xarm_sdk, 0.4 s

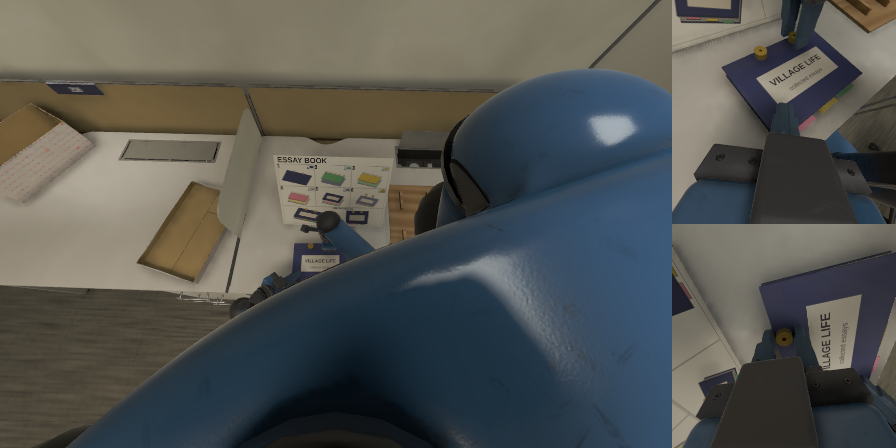R 319 -170 788, 0 -1 -100, -81 59 0, 30. L 292 0 792, 14 -81 -56, -99 -17 -1, 0. Base. Head -34 66. Camera 78 -33 1635, 33 -22 -92, -56 -83 0
right.set_servo_cartesian([318.9, -169.8, 788.3, -179.8, -0.3, -126.1])
right.set_gripper_position(270)
left.set_servo_cartesian([291.9, 0.0, 791.6, -179.5, -55.6, -80.6])
left.set_gripper_position(0)
base.move(0.0, 0.0, 0.0)
head.move(-34.0, 66.4)

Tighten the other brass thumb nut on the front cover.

right.set_servo_cartesian([319.2, -170.1, 788.6, -180.1, -0.3, -75.9])
left.set_servo_cartesian([290.9, 0.1, 787.6, -179.9, -55.1, -80.1])
base.move(0.0, 0.1, 0.0)
head.move(-33.9, 66.4)
